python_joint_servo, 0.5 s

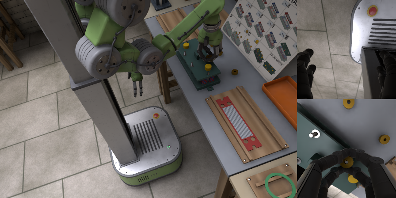R joints -18 -43 87 62 129 135 -165, 396 -96 885, 0 0 -100, 67 -74 0, 0, tips 20 0 142, 18 8 147, -18 1 143, -18 -6 146. L joints -17 -36 8 75 17 -73 129, 66 214 525, -24 12 -96, -1 -99 -12, 126, tips 18 74 147, 18 -74 147, -18 -74 147, -18 74 147. Torso joints 718. Base. Camera 22 -769 1601, 7 62 -78, 94 -29 -15
right.servo_j([-0.313, -0.752, 1.524, 1.084, 2.258, 2.357, -2.871])
right.gripper.move(0.000)
right.move_thumb(0.020, 0.000, 0.142)
right.move_index(0.018, 0.008, 0.147)
right.move_middle(-0.018, 0.001, 0.143)
right.move_ring(-0.018, -0.006, 0.146)
left.servo_j([-0.291, -0.631, 0.134, 1.311, 0.301, -1.280, 2.251])
left.gripper.move(0.126)
left.move_thumb(0.018, 0.074, 0.147)
left.move_index(0.018, -0.074, 0.147)
left.move_middle(-0.018, -0.074, 0.147)
left.move_ring(-0.018, 0.074, 0.147)
torso.move(0.718)
base.move(0.000, 0.000, 0.000)

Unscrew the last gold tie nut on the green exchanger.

right.servo_j([-0.313, -0.752, 1.525, 1.084, 2.258, 2.359, -2.868])
right.gripper.move(0.013)
right.move_thumb(0.018, -0.015, 0.147)
right.move_index(0.018, 0.015, 0.147)
right.move_middle(-0.018, 0.015, 0.147)
right.move_ring(-0.018, -0.015, 0.147)
left.servo_j([-0.291, -0.633, 0.134, 1.313, 0.302, -1.281, 2.251])
